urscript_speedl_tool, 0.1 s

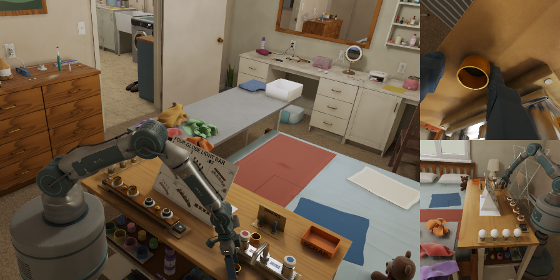R 174 1042 955, 30 95 -4, 15 0 99, 62. Base. Camera 1863, 3 46 89, 100 -7 0

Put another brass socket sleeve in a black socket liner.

speedl(in_tool([-0.002, -0.004, 0.003, 0.00, 0.00, 0.00]), a=5)
rq_move(154)
set_base([0.000, 0.000, 0.00])
